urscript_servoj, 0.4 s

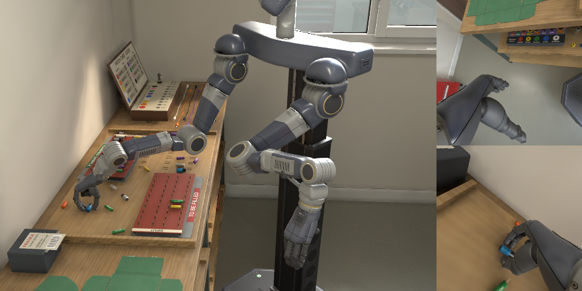R joints 11 38 -5 54 -22 -64 45, 635 -345 27, 0 0 -100, 70 -71 0, 24, tips 15 27 124, 24 66 125, 6 66 125, -10 40 66, -22 39 59. L joints -20 55 84 109 -46 -104 -80, 342 380 134, -42 0 -91, -91 0 42, 96, tips 15 12 123, 21 -106 124, 4 -106 125, -13 -107 122, -28 -104 102. Torso joints 683. Base. Camera 1194 1031 965, -58 -68 -44, -76 65 -1
servoj([0.1838, 0.6602, -0.0934, 0.9500, -0.3831, -1.1197, 0.7779]) # right
rq_move(191) # right
set_thumb([0.015, 0.027, 0.124]) # right
set_index([0.024, 0.066, 0.125]) # right
set_middle([0.006, 0.066, 0.125]) # right
set_ring([-0.010, 0.040, 0.066]) # right
set_little([-0.022, 0.039, 0.059]) # right
servoj([-0.3443, 0.9629, 1.4637, 1.9001, -0.7950, -1.8075, -1.3893]) # left
rq_move(0) # left
set_thumb([0.015, 0.012, 0.123]) # left
set_index([0.021, -0.106, 0.124]) # left
set_middle([0.004, -0.106, 0.125]) # left
set_ring([-0.013, -0.107, 0.122]) # left
set_little([-0.028, -0.104, 0.102]) # left
set_torso([0.683])
set_base([0.000, 0.000, 0.0000])

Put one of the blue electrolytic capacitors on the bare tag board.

servoj([0.1838, 0.6618, -0.0936, 0.9426, -0.3827, -1.1177, 0.7792]) # right
rq_move(218) # right
set_thumb([0.015, 0.032, 0.124]) # right
set_index([0.024, 0.061, 0.125]) # right
set_middle([0.006, 0.061, 0.125]) # right
set_ring([-0.010, 0.041, 0.066]) # right
set_little([-0.021, 0.039, 0.059]) # right
servoj([-0.3441, 0.9633, 1.4630, 1.8983, -0.7958, -1.8068, -1.3879]) # left
set_base([0.000, 0.000, -0.0002])
